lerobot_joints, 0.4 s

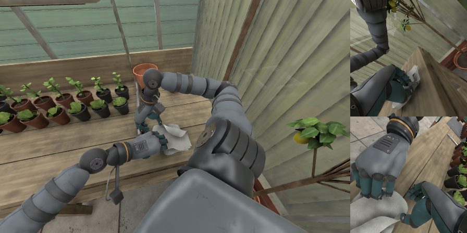R joints 24 74 -17 124 85 -87 -12, 330 -270 44, -21 -26 -94, 59 73 -33, 46, tips 15 17 124, 21 78 125, 4 78 125, -12 78 121, -27 80 110. L joints 70 9 -91 101 104 -35 -62, 249 -208 29, 2 -49 -87, 63 68 -37, 0, tips 16 -43 122, 20 -60 124, 4 -57 125, -12 -58 121, -28 -56 109. Torso joints 690. Camera 95 -68 467, 33 -55 -77, -85 -52 0
{"right_j1.pos": 24.1, "right_j2.pos": 73.6, "right_j3.pos": -17.2, "right_j4.pos": 123.7, "right_j5.pos": 85.4, "right_j6.pos": -87.4, "right_j7.pos": -12.2, "right_grip.pos": 48, "right_thumb_x.pos": 14.7, "right_thumb_y.pos": 16.6, "right_thumb_z.pos": 124.0, "right_index_x.pos": 21.0, "right_index_y.pos": 77.6, "right_index_z.pos": 125.2, "right_middle_x.pos": 3.7, "right_middle_y.pos": 77.7, "right_middle_z.pos": 125.2, "right_ring_x.pos": -12.5, "right_ring_y.pos": 78.3, "right_ring_z.pos": 121.5, "right_little_x.pos": -27.3, "right_little_y.pos": 80.0, "right_little_z.pos": 109.6, "left_j1.pos": 69.6, "left_j2.pos": 9.0, "left_j3.pos": -91.2, "left_j4.pos": 101.3, "left_j5.pos": 104.2, "left_j6.pos": -35.2, "left_j7.pos": -62.2, "left_grip.pos": 1, "left_thumb_x.pos": 16.4, "left_thumb_y.pos": -43.2, "left_thumb_z.pos": 121.8, "left_index_x.pos": 20.2, "left_index_y.pos": -59.8, "left_index_z.pos": 124.4, "left_middle_x.pos": 4.2, "left_middle_y.pos": -57.4, "left_middle_z.pos": 125.3, "left_ring_x.pos": -11.8, "left_ring_y.pos": -58.2, "left_ring_z.pos": 120.9, "left_little_x.pos": -28.1, "left_little_y.pos": -55.8, "left_little_z.pos": 109.3, "t1.pos": 689.7}

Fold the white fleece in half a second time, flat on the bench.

{"right_j1.pos": 10.4, "right_j2.pos": 97.1, "right_j3.pos": -10.5, "right_j4.pos": 121.4, "right_j5.pos": 108.0, "right_j6.pos": -66.6, "right_j7.pos": -30.5, "right_grip.pos": 52, "right_thumb_x.pos": 14.8, "right_thumb_y.pos": 14.1, "right_thumb_z.pos": 123.9, "right_index_x.pos": 21.0, "right_index_y.pos": 79.3, "right_index_z.pos": 125.1, "right_middle_x.pos": 3.7, "right_middle_y.pos": 79.6, "right_middle_z.pos": 125.1, "right_ring_x.pos": -12.5, "right_ring_y.pos": 80.0, "right_ring_z.pos": 121.4, "right_little_x.pos": -27.2, "right_little_y.pos": 81.5, "right_little_z.pos": 109.4, "left_j1.pos": 69.6, "left_j2.pos": 9.0, "left_j3.pos": -91.2, "left_j4.pos": 101.3, "left_j5.pos": 104.2, "left_j6.pos": -35.2, "left_j7.pos": -62.2, "left_grip.pos": 0, "left_thumb_x.pos": 17.0, "left_thumb_y.pos": -55.2, "left_thumb_z.pos": 116.8, "left_index_x.pos": 20.8, "left_index_y.pos": -52.7, "left_index_z.pos": 122.3, "left_middle_x.pos": 4.5, "left_middle_y.pos": -51.8, "left_middle_z.pos": 122.8, "left_ring_x.pos": -11.8, "left_ring_y.pos": -58.0, "left_ring_z.pos": 120.8, "left_little_x.pos": -28.0, "left_little_y.pos": -55.8, "left_little_z.pos": 109.3, "t1.pos": 689.8}
